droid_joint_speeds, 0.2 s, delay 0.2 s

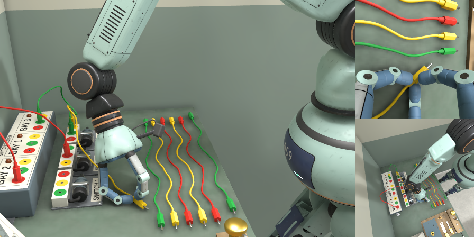R joints 1 47 95 33 54 -90, 433 100 6, -28 45 -85, 50 82 27, 10, tips 0 -12 133, 12 7 132, -11 6 133. Torso joints 273. Base. Camera 455 749 483, -14 -90 -42, -99 15 0

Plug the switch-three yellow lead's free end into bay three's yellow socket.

[0.00, -0.18, 0.05, -0.05, 0.10, 0.08, 1.00, 0.000, 0.000, 0.000, 0.000, 0.000, 0.000, 0.000, 0.000, 0.000, 0.000, 0.000, 0.000, 0.00]
